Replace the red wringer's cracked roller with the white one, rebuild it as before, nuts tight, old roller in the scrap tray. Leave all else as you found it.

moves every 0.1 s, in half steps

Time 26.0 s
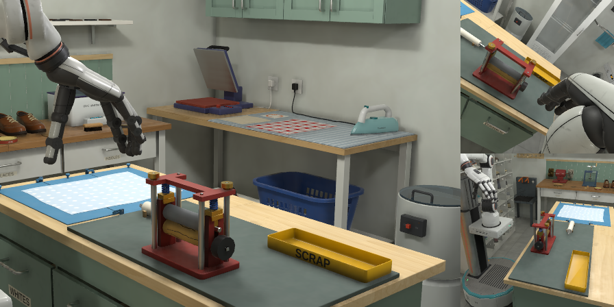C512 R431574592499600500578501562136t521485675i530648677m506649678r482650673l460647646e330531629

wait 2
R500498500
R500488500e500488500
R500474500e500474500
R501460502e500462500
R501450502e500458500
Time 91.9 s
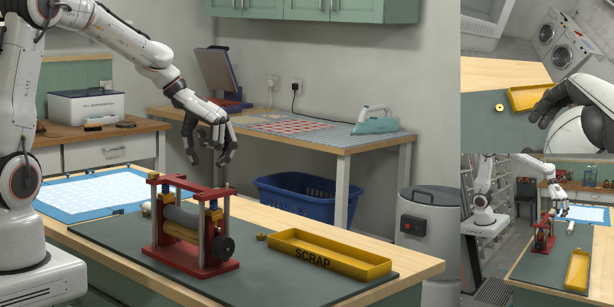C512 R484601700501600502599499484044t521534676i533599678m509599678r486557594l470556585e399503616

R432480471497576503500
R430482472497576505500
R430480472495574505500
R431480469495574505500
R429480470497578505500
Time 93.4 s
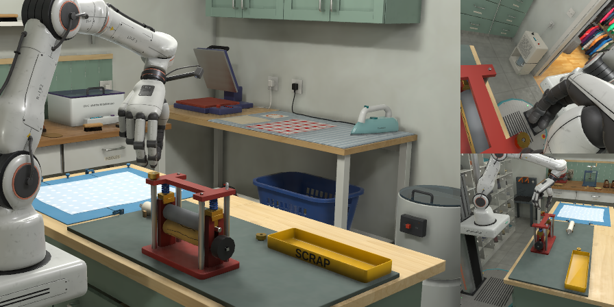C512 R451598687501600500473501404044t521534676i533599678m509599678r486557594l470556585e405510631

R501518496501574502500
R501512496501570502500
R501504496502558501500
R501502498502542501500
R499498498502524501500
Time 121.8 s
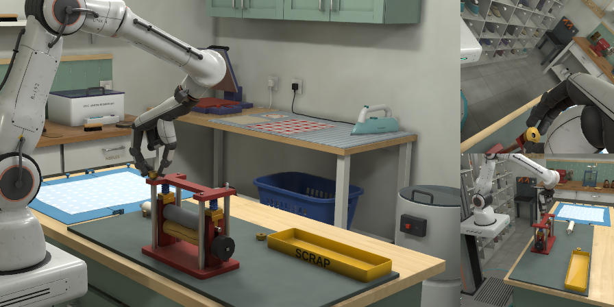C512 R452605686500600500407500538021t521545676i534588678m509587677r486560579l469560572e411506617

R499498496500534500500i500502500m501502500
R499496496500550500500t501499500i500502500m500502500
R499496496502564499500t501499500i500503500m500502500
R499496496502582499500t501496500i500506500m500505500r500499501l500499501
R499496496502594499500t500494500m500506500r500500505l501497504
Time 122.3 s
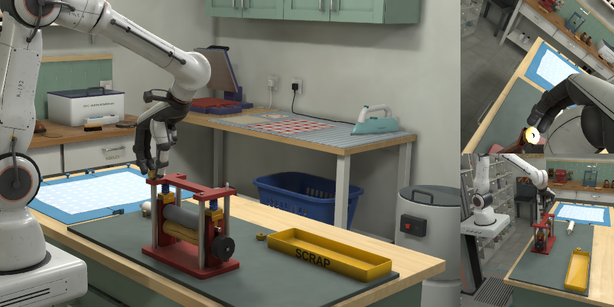C512 R452605686499600499445500583031t522541677i534594678m509592677r486560580l468559573e400502607

R499496496502592499500r500498505l502496506
R499496496501586498500r500498510l500499506
R499496496501574498500l500499504
R497496497501566498500m500500501r500499506
R498496499501558496500r500500503l501500502
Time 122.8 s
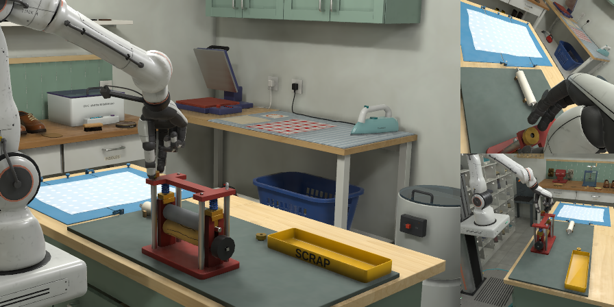C512 R451605686498600500514501599037t522537677i534596678m509596678r486557592l469556580e381501593

R499498498501552496500r500500503l501500502
R499498498501548498500l501500502
R499498498499542498500l501500503
R498498501499538498500
R498498501499534498500l500500502
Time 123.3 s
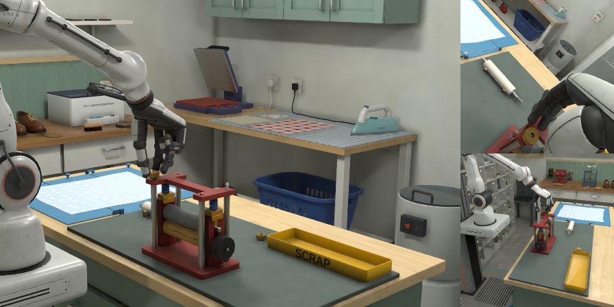C512 R451605686499600500553500585037t522537677i534596678m509596678r486557594l470556584e375502585

R500498500499532498500
R500500500499532498500
R499500498500534500500
R499500498500536500500
R500500500500538500500
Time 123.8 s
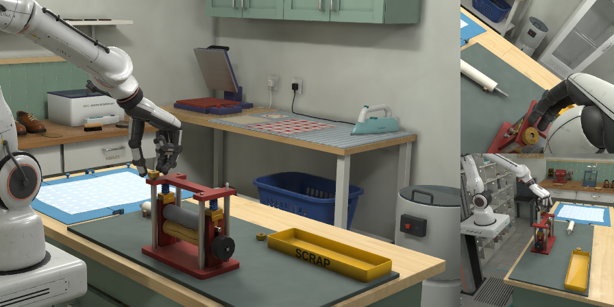C512 R451605686499600501577500564037t522537677i534596678m509596678r486557594l469556585e375503582

R498500501498542501500
R498500501498550501500
R500500500498558499500
R502500499498570499500
R500502500498586501500
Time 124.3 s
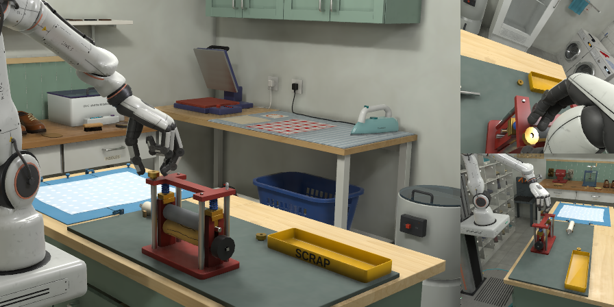C512 R451605686500600501599500512037t522537677i534596678m509595678r486557594l469556585e381501586

R501502502498596501500
R501502502496602501500
R500504500497606503500
R500504500497606505500
R499504498497606505500
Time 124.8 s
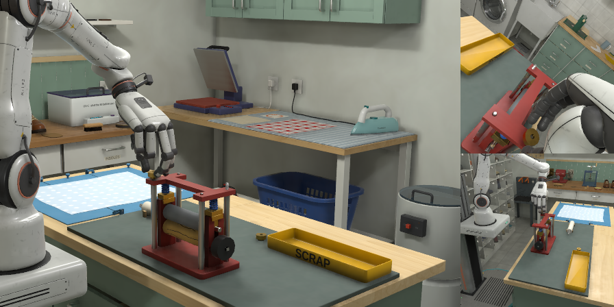C512 R452604687501600502567501425037t522537677i534596678m509595678r486557594l469556585e392502613

R499504498497606505500
R499504498497608505500
R499504498499604504500
R499504498499606504500
R499502498501606504500
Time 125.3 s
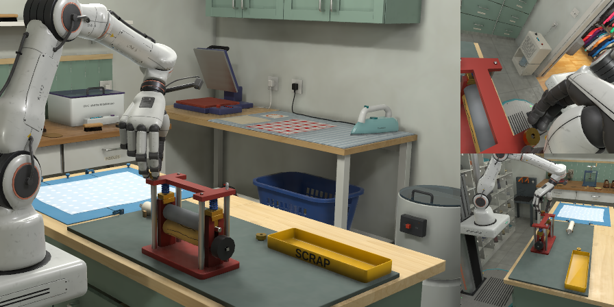C512 R452605687502600500473500404037t522537677i534596678m509595678r486557594l469556585e406510633

R499502498501606504500
R501500498501606504500
R501498498504594505500
R499498496505570505500
R497498497505546503500
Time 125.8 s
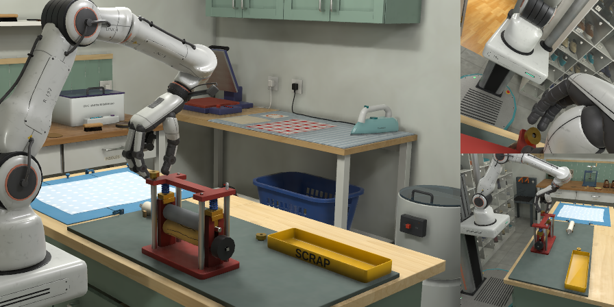C512 R452605686501600499411500454037t522537677i534596678m509595678r486557594l469556585e415513631

R498498499502520501500
hold
hold
R499498498i500498500m500499500
Rt500506500i500493500m500493500
Rt500512500i500487500m500488500
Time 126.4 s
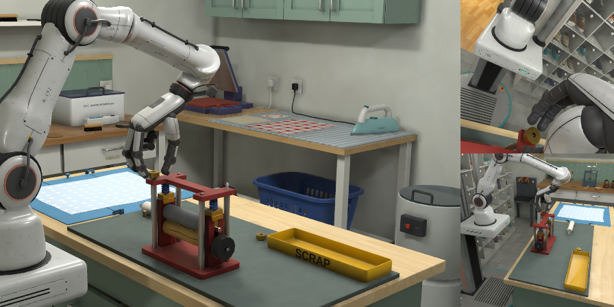C512 R452605686500600500409500459034t522538677i534593678m509593678r486557594l469556585e416512630

Rt500512500i500493500m500489500
Rt500504500i499498499m500498499
Rt500503498i499495498m499497498r500500499
Rt501509497i498492498m499494497r500500496l501500497
Rt501511497i499491498l501501496
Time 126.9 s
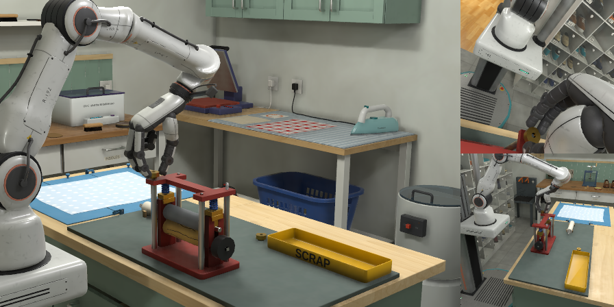C512 R452605686500600500409500458021t521545676i534587678m509587678r486557593l469556584e416512630

Rt501511497m500493497r500500496
R499498498500492500500t501513496i498491497r500500496l501501496
R499498498502482499500m500493497r500500496
R499498498502464499500t501513496r500501496l501501497
R499498498500446500500t501515496i498490497m500492497r500501496l500501497
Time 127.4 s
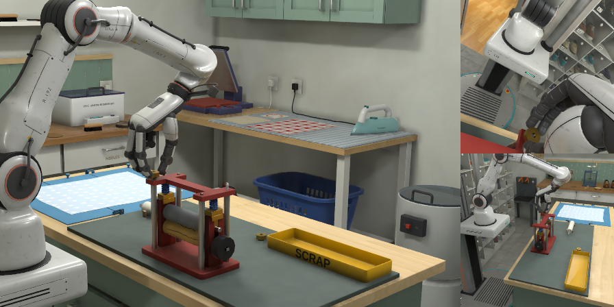C512 R452605686500600501416500446020t522545676i534587678m509586678r486557586l470557578e415512631

R498498499499428498500m500493497r500501496l500501497
R498498499499408498500r500501496l500501497
R498498499499396498500t500515496r499501497l500501497
R498498499499390498500
R498498499499390496500r499502498
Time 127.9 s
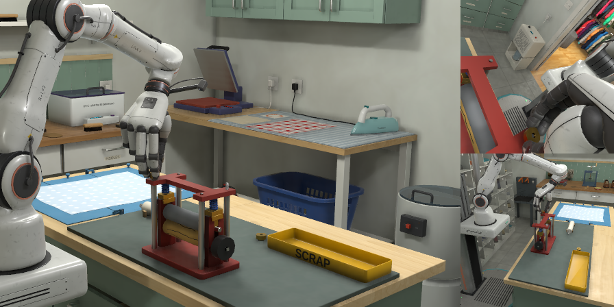C512 R452605687499600502485501401020t522545676i534587678m509586678r486559581l469559573e406510632

R498498499499392496500
R498498499499392498500
R497498497499392498500
R497498497501392498500
R497498497501392498500
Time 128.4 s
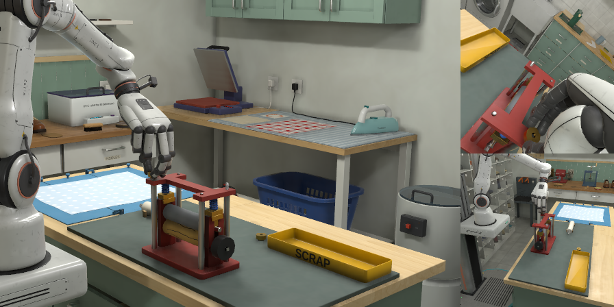C512 R452605686499600500577501436020t522545676i534587678m509586678r485560580l469559573e392502613

R497496497501394498500
R499496496501396498500
R499496496503406497500
R499496496503416497500
R499496496504424499500
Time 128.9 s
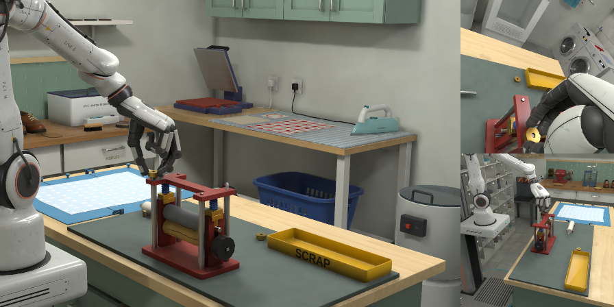C512 R452606686499600499598501522020t522545676i534587678m509586678r485560580l469559573e382501588

R499496496504436499500t499515495i499490497r500501499
R499496496504448499500
R499496498502454499500
R499496498502460499500
R501496498504464499500
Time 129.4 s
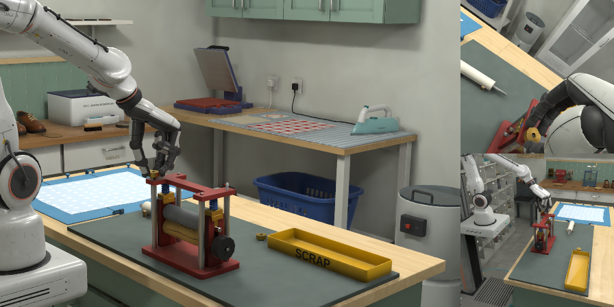C512 R451606686499600499575501566019t522546676i535586678m509586678r486561579l469559573e376502582

R501496498504466499500
R501496498502466499500
R501496498502466499500
R501496498502466499500
R501496498501464502500
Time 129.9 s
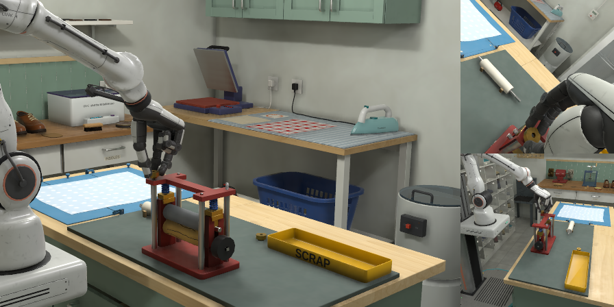C512 R451606686500600500551500586019t522546676i535586678m509586678r486561579l469559573e374502585

R503496497501462502500
R503496497502458499500
R501496498502454499500
R502496499501448502500
R504496499501440502500
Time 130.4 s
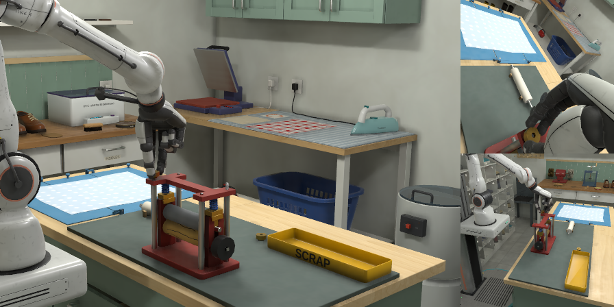C512 R451606686500600500511500599019t522546676i535586678m509586678r486561579l469559573e380501592

R504496499502434501500
R502496499501424502500
R502498499500412500500
R502498499500404500500
R502498499499396502500
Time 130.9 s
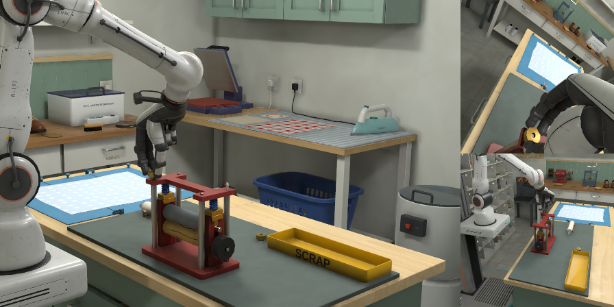C512 R451605686502600501439500579019t522546676i535586678m509586678r486561579l469559573e398502606

R502498499497406503500
R500498500499426502500
R499498498499452502500
R499498498499480502500
hold
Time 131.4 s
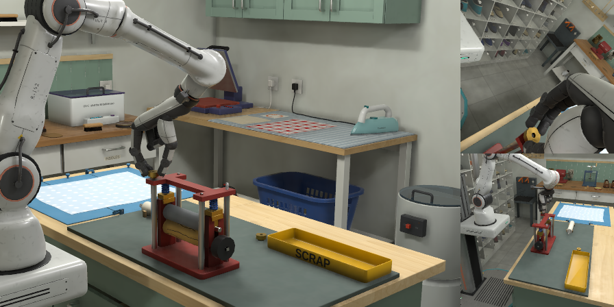C512 R452605686500600501406500533019t522546676i535586678m509586678r486561579l469559573e411506617

R499498498498500501500
hold
hold
R499498498500504500500t500507499i499495499m500496499
R499498498500508500500t500501500i500500501m500499500
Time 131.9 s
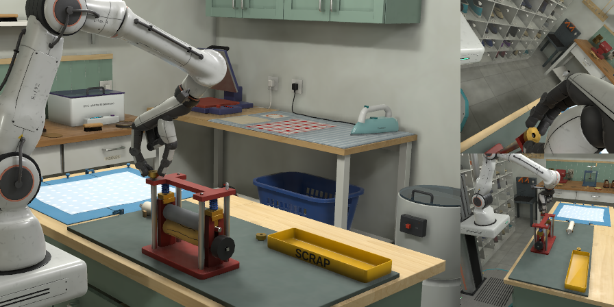C512 R452605686500600500406500534020t522546676i535586678m509586678r486561579l469559573e411506617

R499498498500520500500t500499500i500501500m500501500
R499498498500534500500t500499499i500502499m500502499
R499498496502550499500t500498499i500502499m500502499
R499496496502564499500t500498500i500502500m500503500
R499496496502582499500t501493500i499508500m500507500r500500504l501498503
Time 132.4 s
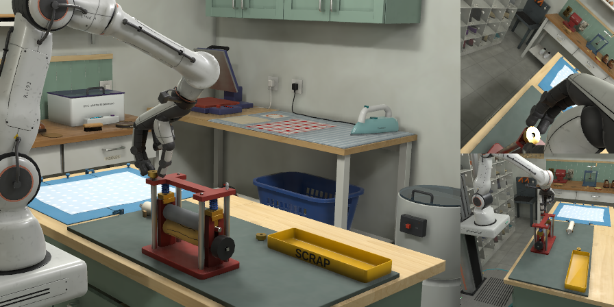C512 R452605686499600500425500566026t521542676i535589678m509589678r486561579l469559573e404503610

R499496496502594499500t500494501i499507500r500498505l501497505
R499494496502592499500t500497501m500504500r500497510l501497508
R497494497501586498500i499501500l500499505
R497496497501576498500r500500505
R498496499503568497500r500500503l501500502
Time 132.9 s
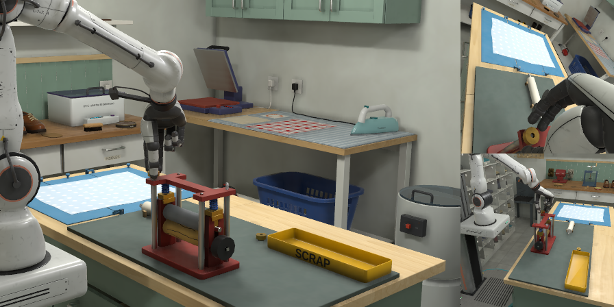C512 R451605686498600499497501600037t521537677i534596678m509595678r486558590l469556581e384500595

R499496498501560498500r500500503l501500502
R498498499499552498500l501500502
R498498499499546498500r500499502l500500502
R498498499501542498500
R498498501501536498500
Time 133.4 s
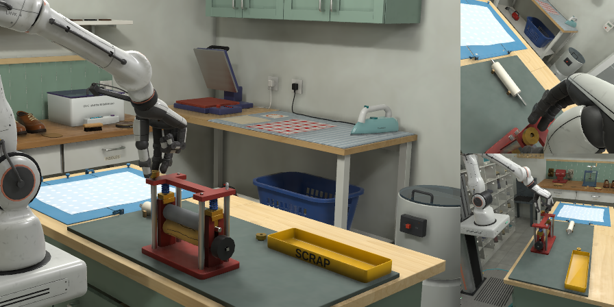C512 R451605686499600500545500590037t521537677i533596678m509595678r486557594l469556584e375502586

R498500501499534498500l501500501
R500500500499534498500
R499498498499534498500
R499498498498534501500
R500500500498534501500
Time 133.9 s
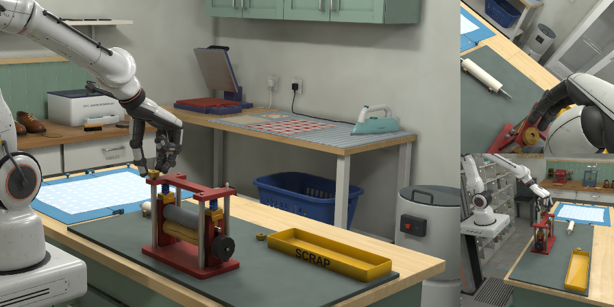C512 R451605686499600501571500570037t521537677i533596678m509595678r486557594l470556585e375503582

R500500500498536501500
R498500501498542501500
R498500501498552499500
R500500500498558499500
R502500499498572501500
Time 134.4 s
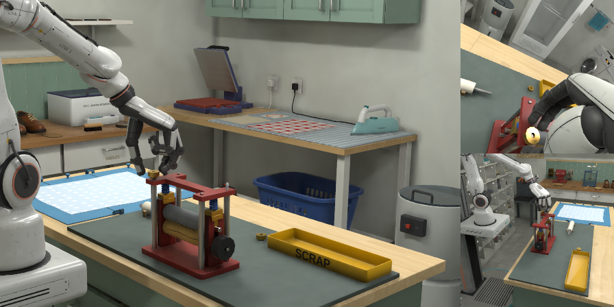C512 R451605686499600501594500533037t521538677i533596678m509595678r486557594l470556585e380502584

R500502500498586501500
R501502502498598501500
R500502500496604501500
R500504500497606503500
R500504500497606503500
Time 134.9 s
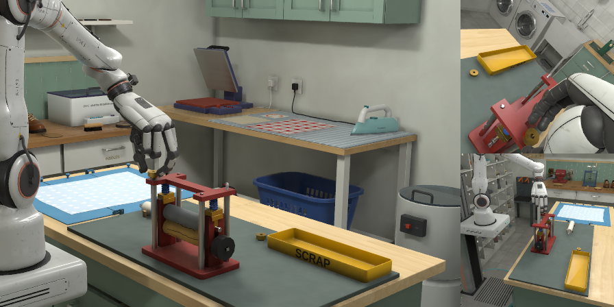C512 R452604687501600502584500446037t521538677i533596678m509595678r486557594l470556585e390501608

R499504498497606505500
R499504498497608505500
R499504498497606505500
R499502498499606504500
R499502498499604504500
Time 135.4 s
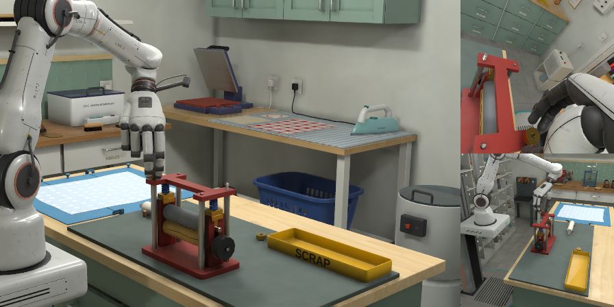C512 R452605687502600501501501400037t521538677i533596678m509595678r486557594l470556585e403509631

R499502498502608506500
R501502498502608506500
R501500496501606504500
R499498498501590504500
R499498498503570503500
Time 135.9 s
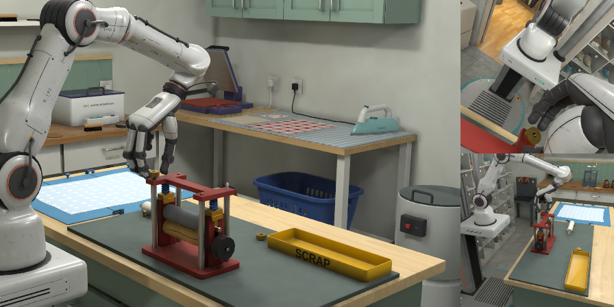C512 R452605686501600499419500442037t521538677i533596678m509595678r486557594l470556585e415513633

R499498498505542503500
R499498498505516503500
R498498499
hold
hold
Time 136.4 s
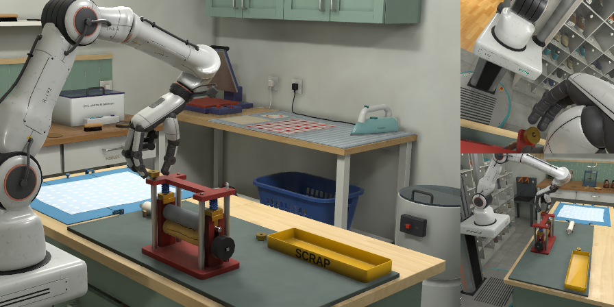C512 R452605687500600500409500458037t521538677i533596678m509595678r486557594l470556585e416512630

hold
R499498498500500500500t500505500i500495500m500496500
Rt500511500i500490500m500491500
Rt500512500i500487500m500488500
Rt500503499i500498499m500499500
Rt501507497i499497498m499499498r500501497l500500498
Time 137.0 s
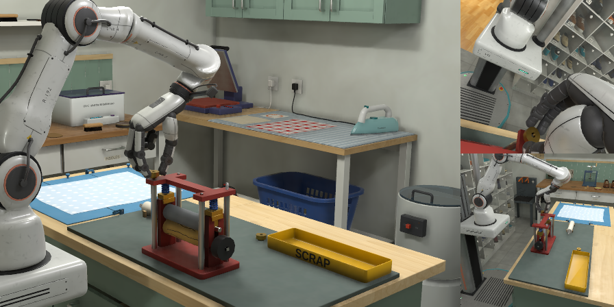C512 R452605687500600500409500458022t521545678i534588679m509587678r486557594l470556585e416512630

Rt501513495i499494497m499497497r500500496l500500496
R499498496500496500500r500500496l501500496
R499496496500486500500t501511497i499493498r500500496l501501496
R497496497500472500500t501509497m500497499r500500496l501501496
R497496497499454498500t501510497r500501496
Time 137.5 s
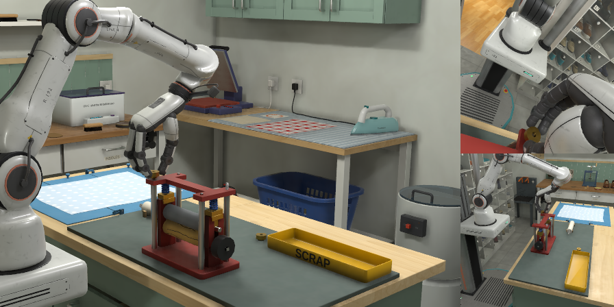C512 R452605687499600500414500449020t521546676i534588678m508587677r486557588l470557579e415513631

R497496497499436498500i499495499r500501496l500501497
R497498497499414498500t501512497i499494498r500501496l500501497
R497498497499398498500t501514496m500497499r499501496l500501497
R497496497499394498500t501515496i499493498m500496499r499501497l500501497
R497496497499394498500r499502498
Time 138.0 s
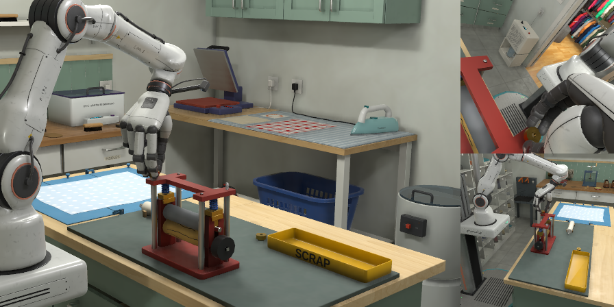C512 R452605687499600501478501402020t522546676i534588677m508586677r486558582l469558574e407511633

R499496496499392496500r500502498l500501498
R499496496499394496500
R499496496499392498500t500515496r500502499
R499496496499392498500
R499496496501392498500
